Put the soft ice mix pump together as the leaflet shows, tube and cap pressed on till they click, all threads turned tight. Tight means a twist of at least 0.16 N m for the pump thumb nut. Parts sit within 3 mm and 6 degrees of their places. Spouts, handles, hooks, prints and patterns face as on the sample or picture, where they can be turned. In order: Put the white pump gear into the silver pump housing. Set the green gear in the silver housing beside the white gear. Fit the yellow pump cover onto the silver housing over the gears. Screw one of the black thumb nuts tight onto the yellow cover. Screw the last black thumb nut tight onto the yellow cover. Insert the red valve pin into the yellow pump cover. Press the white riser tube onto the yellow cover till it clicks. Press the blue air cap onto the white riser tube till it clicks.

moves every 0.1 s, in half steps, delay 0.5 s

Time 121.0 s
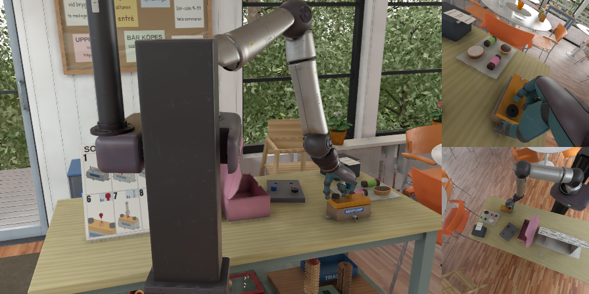C517 R589631538493597524596500527027t515518624i515576626m506544574r490541566l479539560e545496524

hold
hold
hold
R483500495t500502500i500497499
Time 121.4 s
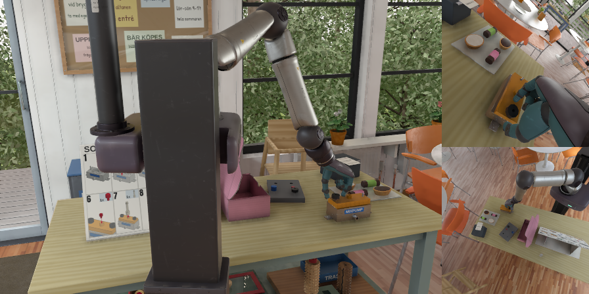C517 R588630538499600503596501527027t515518624i515576626m506544574r490541566l479539560e532497537

R471502490t500507499i500492499m500500498r500500498l500500498
R472502481t500502500i500497500m500500499r500499500l501500500
R480500475t500499500i500501500m500500501l500500501
R480500472i500499500m500500501r500500501l500500501
R476502473i500495499
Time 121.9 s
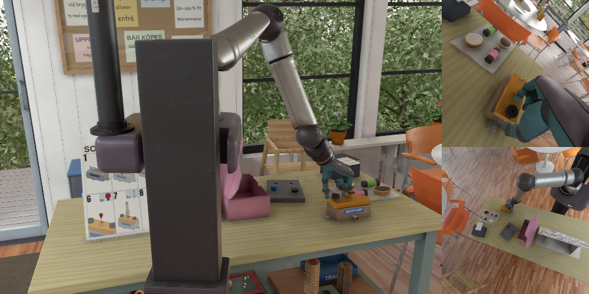C517 R589630538500600500596500527027t515518624i515576626m506544574r490541566l479539560e531497539

R469502484
R465502495i501490499
R466500509i502488499
R472500522i503488499
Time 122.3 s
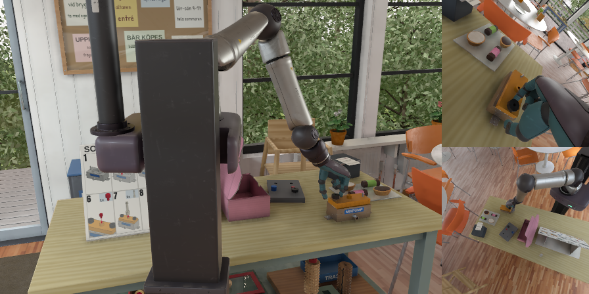C517 R585630536501600500596499527025t515521624i515578626m506544573r490540566l479539559e529497540

R484500531i502493500
R496500531
R509500524i500501501
R518500516i500504501
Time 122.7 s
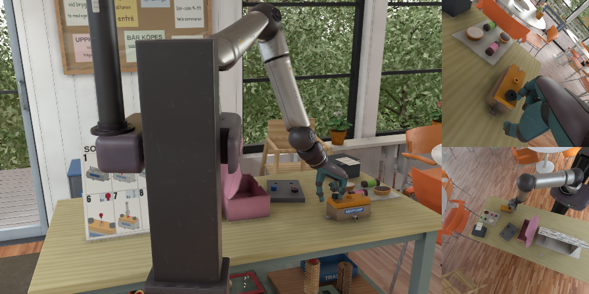C517 R582630533500600500596500526028t515519624i513582625m506544574r490540566l479539560e529497540

R525498508i499505501
R528500500i499508501
R528500488i498510501
R524500476i498510500
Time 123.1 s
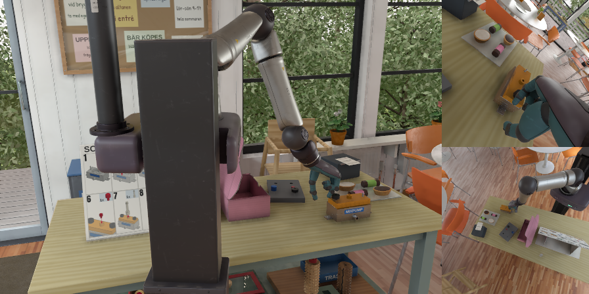C517 R578630537500600500596500527022t515519624i516568625m506543574r490540566l479539560e525497543

R517498466i497511500
R505500458i497507500
R489500467i498500500
R480500475i499497500
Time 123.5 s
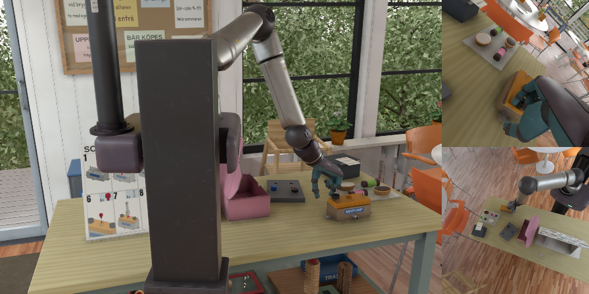C517 R581631540500600500596500527022t515519624i517568625m506544574r490540566l479539560e526497542

R474498487i500495500
R471500495i501493500
R469500506i502491500
R472500520i502489500
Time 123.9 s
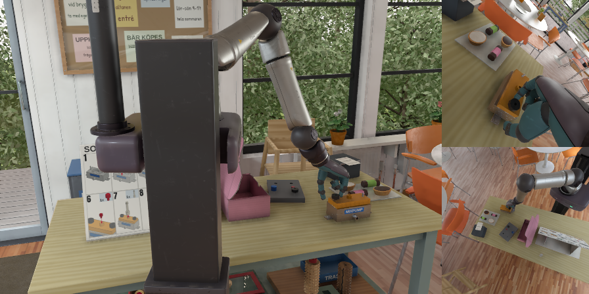C517 R585631536500600500596500527028t515519624i515581625m506544574r490540566l479539560e530497539

R479500532i502487500
R491500540i503488499
R503500546i503491499
R517500528i501499500
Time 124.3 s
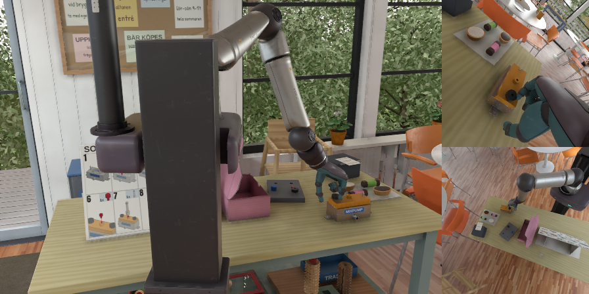C517 R582631533500600500596500527029t515519624i513583625m506544574r490540566l479539560e529497540

R526500510i500502500
R527498496i499505501
R526498487i499508501
R524498479i498511501
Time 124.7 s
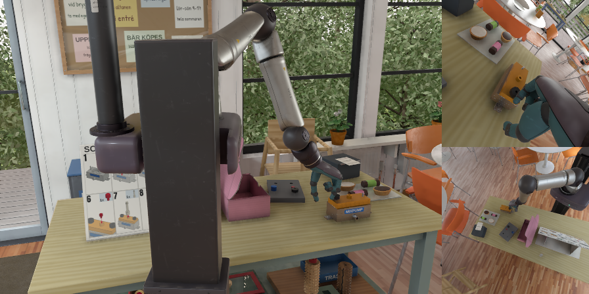C517 R578631535500600500597500526023t515519624i515569625m506543574r490540566l479539560e525497542

R518498478i497511501
Ri497512501
hold
R499500493i498500500
